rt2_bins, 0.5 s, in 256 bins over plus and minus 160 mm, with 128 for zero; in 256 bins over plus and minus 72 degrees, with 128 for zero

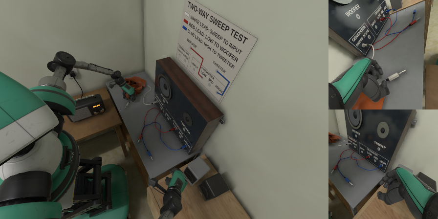R 503 -109 160, -13 36 -92, 82 57 11, 19, tips 15 30 124, 21 64 125, 4 64 125, -12 65 122, -28 67 109. L 353 533 24, -8 -11 -99, -85 52 1, 9, tips 17 -30 107, 18 -64 108, 7 -43 74, -10 -40 66, -21 -39 60. Base. Camera 368 -275 948, 21 58 -79, 97 -23 8

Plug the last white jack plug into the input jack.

0 128 128 128 128 128 128 204 128 128 128 128 128 128 128 128 128 128 128 128 128 128 128 127 128 109 128 128 129 254 127 124 128 128 134 128 128 128 128 128 128 128 128 128 128 128 128 128
